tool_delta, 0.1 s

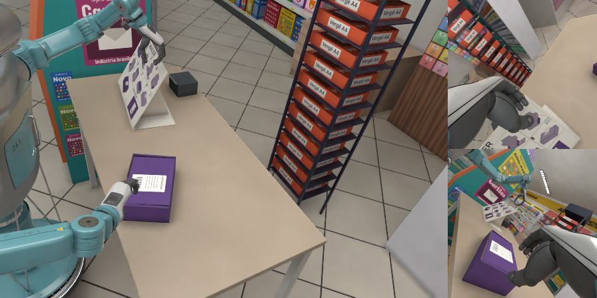R -178 727 597, 13 85 52, 20 -53 82, 50, tips 15 14 125, 21 79 125, 4 79 126. L -208 582 1175, -14 99 -3, -96 -14 -23, 22, tips 15 -28 124, 21 -65 125, 4 -65 125. Base. Camera 897, 8 64 76, 99 -13 0

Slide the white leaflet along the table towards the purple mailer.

done
